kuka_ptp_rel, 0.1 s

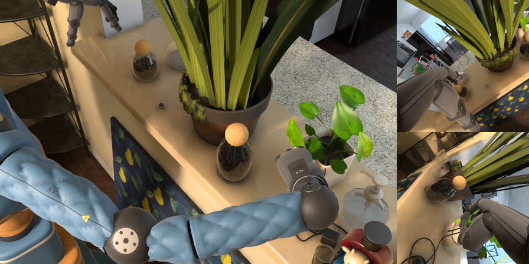R joints 47 63 -16 51 109 -82 -104, 528 -582 130, 53 6 -85, 31 91 26, 0, tips 18 39 108, 24 50 109, 6 45 63, -14 43 57. L joints 120 8 -86 112 84 -96 103, 363 -47 285, 0 0 -100, -100 0 0, 96, tips 17 13 122, 29 -106 123, 6 -107 125, -18 -107 121. Torso joints 585. Camera 36 -866 833, 42 54 -73, 78 -62 0

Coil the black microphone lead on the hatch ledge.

R: PTP_REL {A1 -2.95, A2 0.13, A3 0.37, A4 2.75, A5 -0.53, A6 1.64, A7 -2.82}
